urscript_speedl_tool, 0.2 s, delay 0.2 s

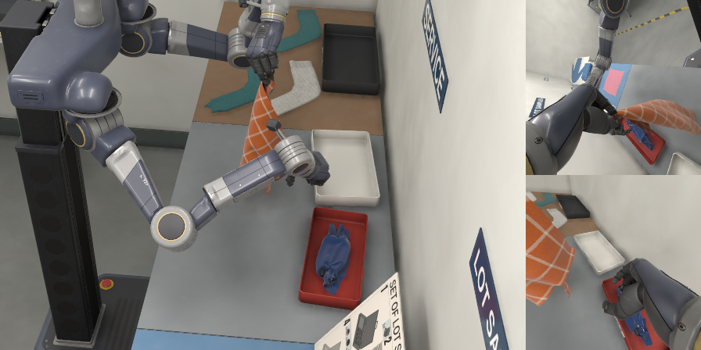R 137 1152 1408, -24 91 33, 81 0 59, 24, tips 15 20 124, 15 74 126, 6 44 74, -10 40 66, -21 39 60. L 48 946 1532, 28 95 -17, 58 -3 81, 0, tips 13 -38 125, 17 -50 125, 6 -45 62, -10 -43 56, -22 -42 51. Base. Camera 2175, 2 63 78, 100 -4 0

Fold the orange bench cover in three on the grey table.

speedl(in_tool([0.000, 0.000, 0.000, 0.00, 0.00, 0.00]), a=5) # right
rq_move(191) # right
set_thumb([0.000, 0.000, 0.000]) # right
set_index([0.000, 0.000, 0.000]) # right
set_middle([0.000, 0.000, 0.000]) # right
set_ring([0.000, 0.000, 0.000]) # right
set_little([0.000, 0.000, 0.000]) # right
speedl(in_tool([0.000, 0.000, 0.000, 0.00, 0.00, 0.00]), a=5) # left
rq_move(255) # left
set_thumb([0.000, 0.000, 0.000]) # left
set_index([0.000, 0.000, 0.000]) # left
set_middle([0.000, 0.000, 0.000]) # left
set_ring([0.000, 0.000, 0.000]) # left
set_little([0.000, 0.000, 0.000]) # left
set_base([0.000, 0.000, 0.00])
